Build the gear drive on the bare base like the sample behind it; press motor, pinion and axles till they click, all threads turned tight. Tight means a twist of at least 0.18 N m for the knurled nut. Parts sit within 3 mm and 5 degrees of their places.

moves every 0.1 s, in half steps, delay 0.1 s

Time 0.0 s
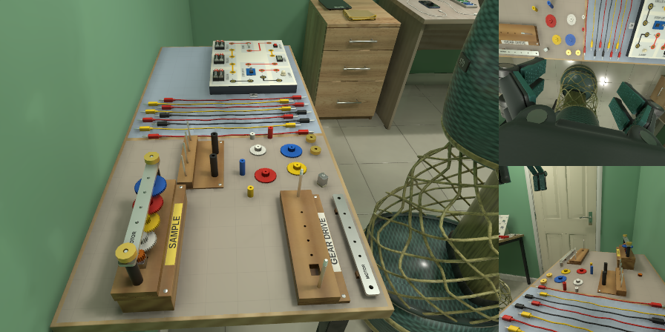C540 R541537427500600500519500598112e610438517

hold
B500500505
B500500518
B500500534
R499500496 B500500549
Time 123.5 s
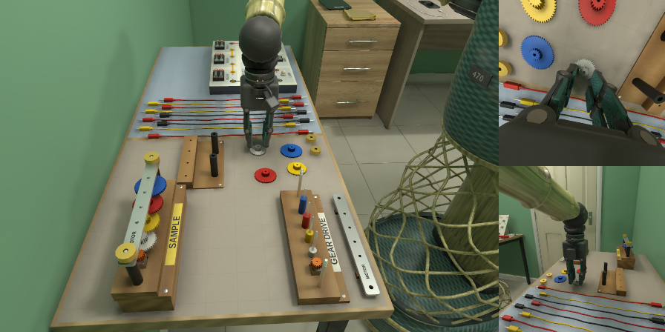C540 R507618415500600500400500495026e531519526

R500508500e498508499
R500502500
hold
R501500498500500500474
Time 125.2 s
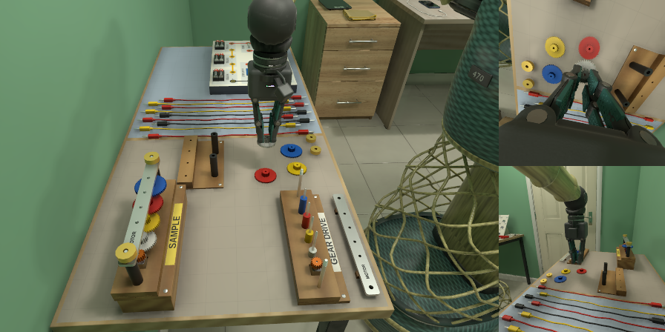C540 R512599395500600500400500495014e529509510

R527468403e488484413
R527472401e491486410
R528478399e493488407
R527480398e495494405
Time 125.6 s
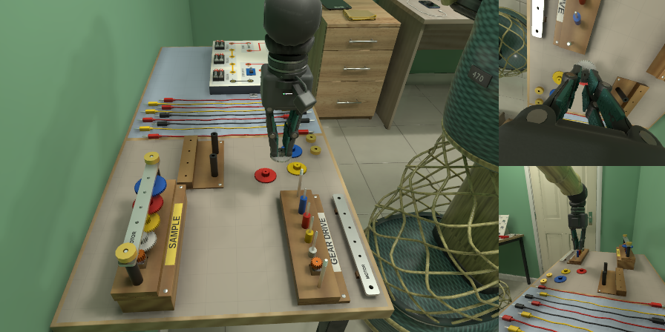C540 R518593373500600501400500495014e527506490

R527486398e497496405
R528492399e502498403
R527496401e505502406
R526502405e507508410
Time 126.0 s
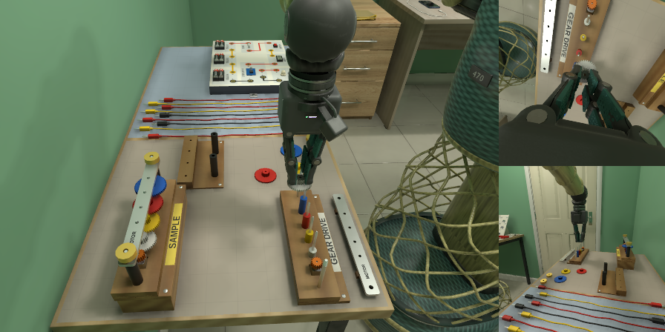C540 R524591351500600501400500495014e527506468

R522512420e506512423
R517518439e505514440
R509518464
R505518484
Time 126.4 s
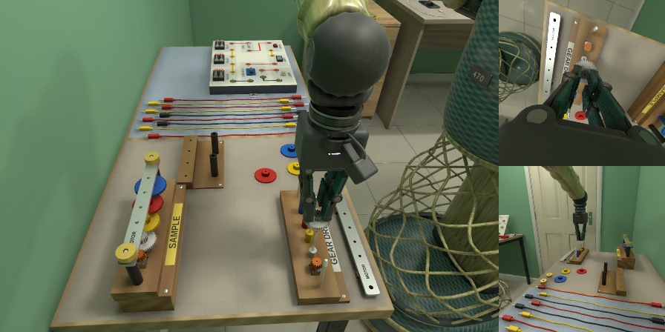C540 R528594337500600501400500495014e529508454

R501512496
R500506500
hold
hold
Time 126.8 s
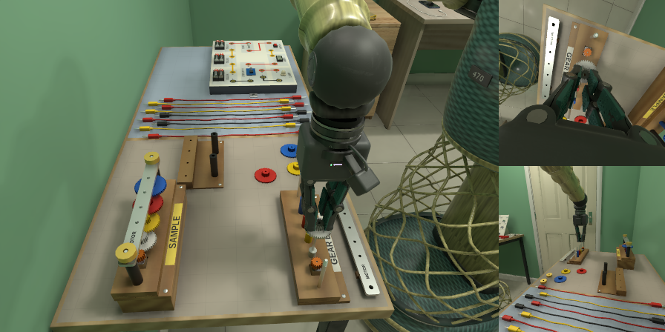C540 R528596336500600500400500495014e528509453

R500506500
R500510500
R500510500
R500508500
R502506501
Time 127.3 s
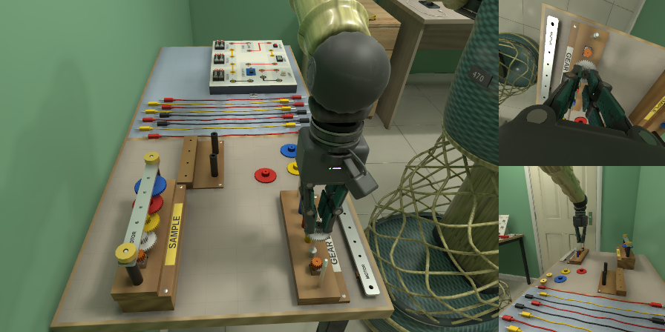C540 R528598336500600500400500495014e528510453

R500504500
R500502500
hold
hold
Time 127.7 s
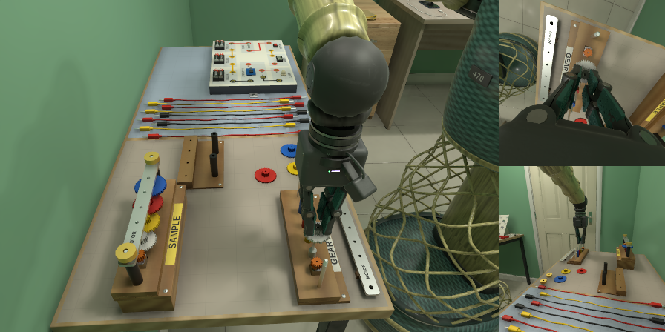C540 R528599336500600500400500495014e528510453

hold
R500512500
R500526500e494520498
R500538500
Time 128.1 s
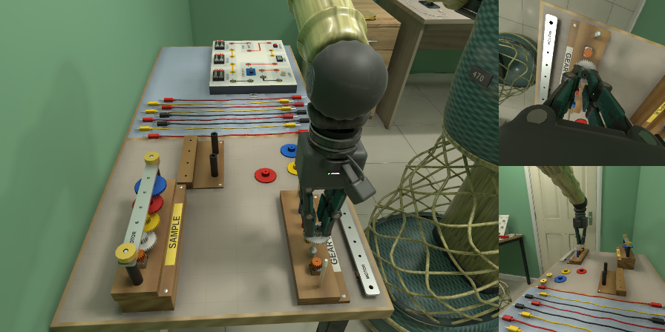C540 R528602336500600500400500495014e528512453

R500540500
R501534498
R500524500
R500514500
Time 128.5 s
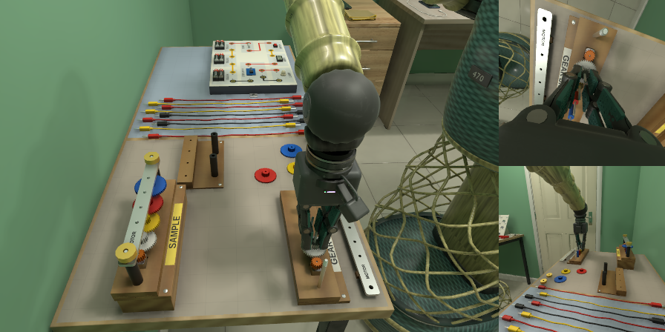C540 R528609336500600500400500495014e527515451

R500506500500500500510
hold
hold
hold
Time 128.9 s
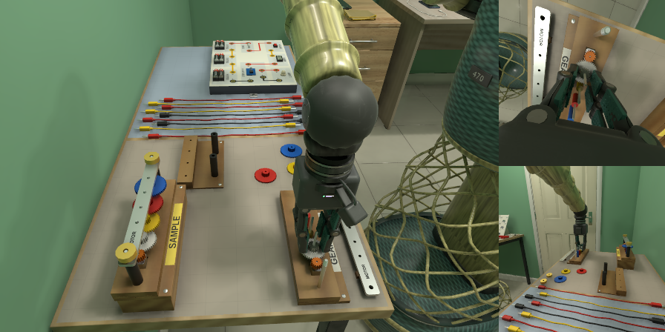C540 R528610336500600500400500495024e527515451

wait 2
R500484500e499500504
R500466500e502488507
R502440501e505474509
R502422504e509462515
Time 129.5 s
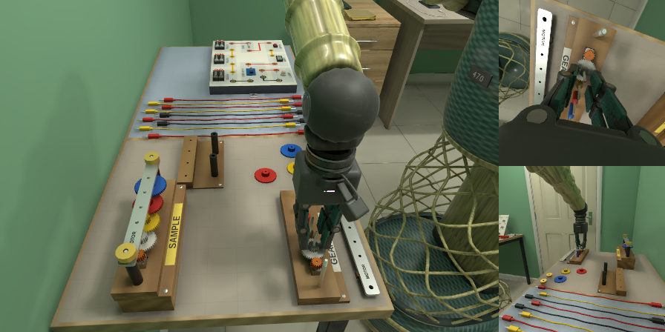C540 R528605336500600500400500495024e527513453

R502422520e508458528
R503438541501500498503e505464545
R501460571e499472571
R500480595500500500500e495478594
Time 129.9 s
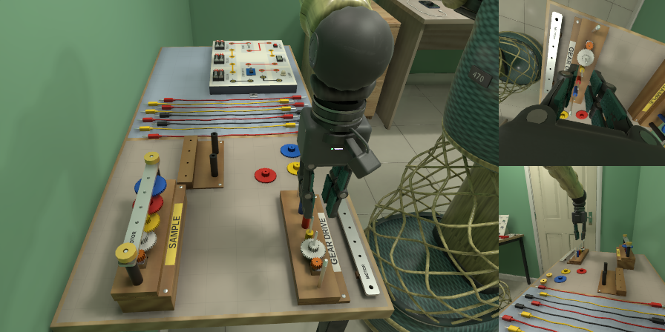C540 R528590343500600500400500495027e528504463

R501500607e495488604
R502516608e496498603
R502530605e499506600
R502538602e501512594
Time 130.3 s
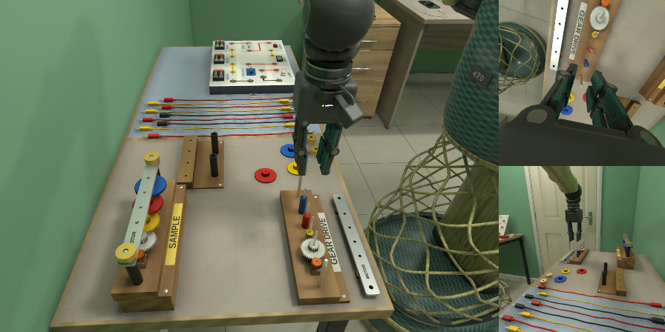C540 R528591366500600500400500495027e528503486

R502546595e502518587
R502554587e502522574
R502558564e498528553
R501554542
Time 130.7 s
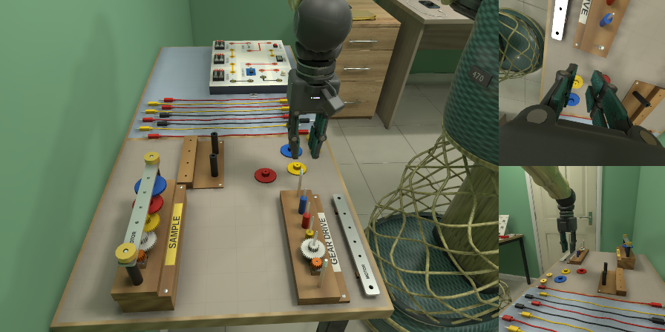C540 R529601386500600500400500495027e528508502

R501540521
R501526506
R500514500
R500508500
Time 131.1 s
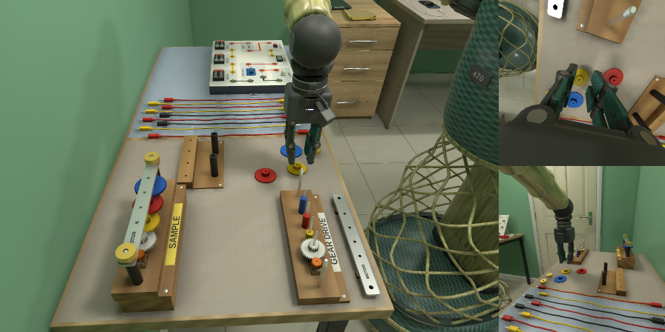C540 R529609390500600500400500495027e527511504

hold
hold
hold
hold
R501510498
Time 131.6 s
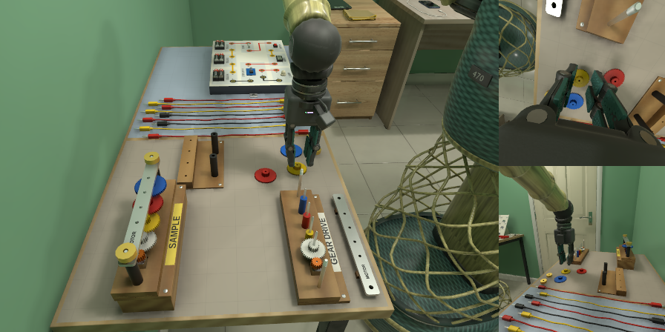C540 R529610390500600500400500495027e527511504

R501520498
R501530498e493522496
R501534498
R500528500
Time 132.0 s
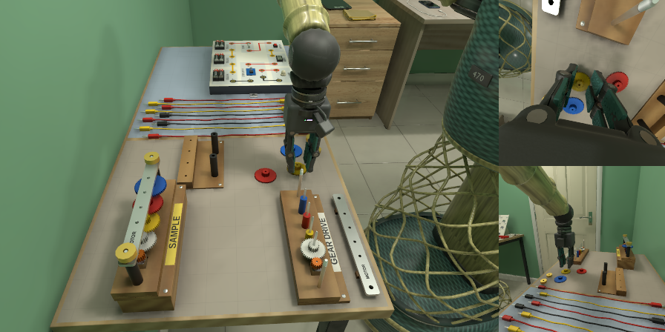C540 R529616390500600500400500495027e526515502

R501518498
R501508498
R500504500
R500500500500500500473
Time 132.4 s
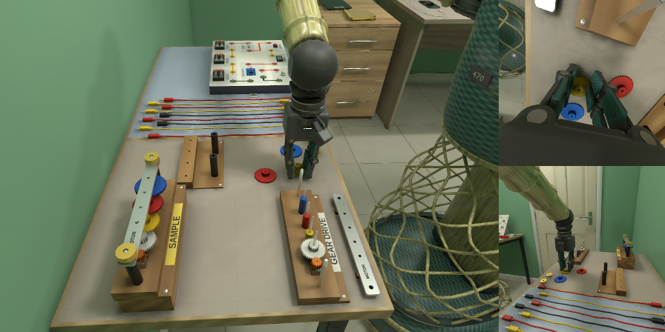C540 R529619390500600500400500495027e525516502

hold
R500500500
hold
hold
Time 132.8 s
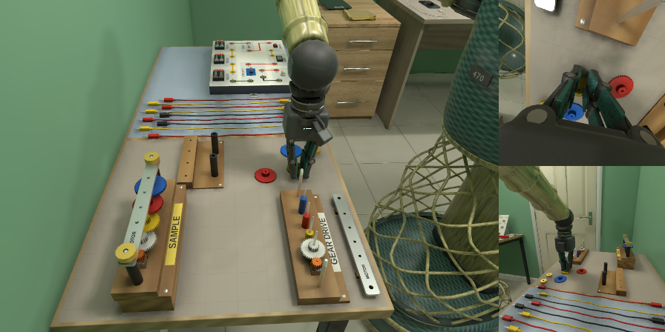C540 R529619390500600500400500495014e525515502

hold
R500486500
R501466498e505486509
R502436491e509474505
R501416480e512460494
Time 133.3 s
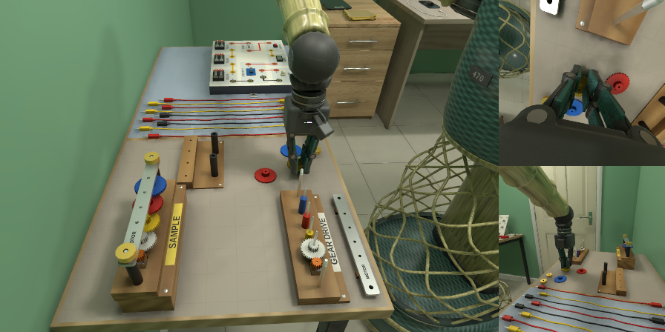C540 R529611390500600500400500495014e527512503

R500412456e510456472
R500420433e505462447
R498438413e500474425
R497458402e497486412
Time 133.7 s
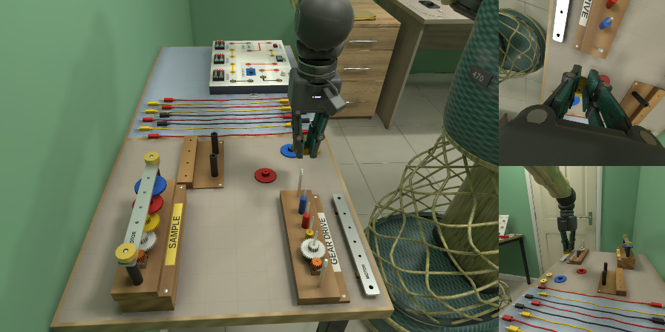C540 R529594376500600501400500495014e528504492

R497476397e497494402
R498488392e499502401
R498500392e500512399
R497510397e503514404
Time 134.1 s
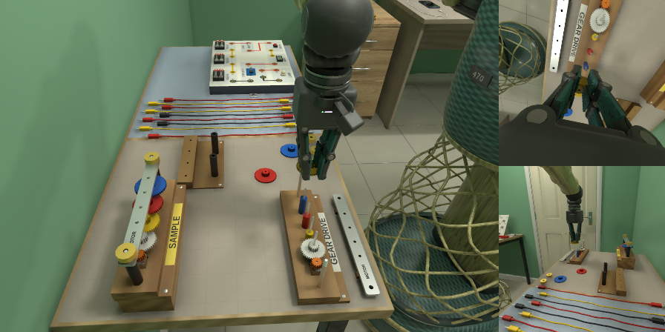C540 R528591353501600501400501495014e528504470

R498516413e503520417
R499518432
R499518458
R499516476
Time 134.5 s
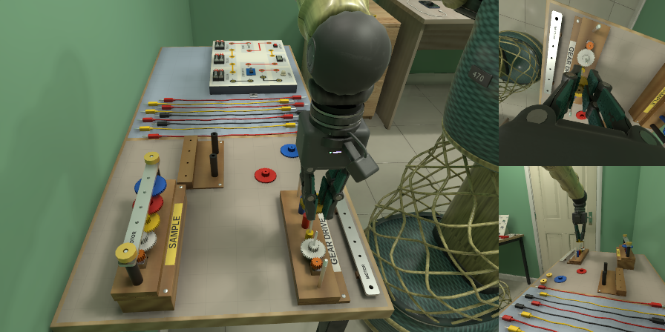C540 R528594337500600501400500495014e529508454

R499510492
R498506499
hold
hold
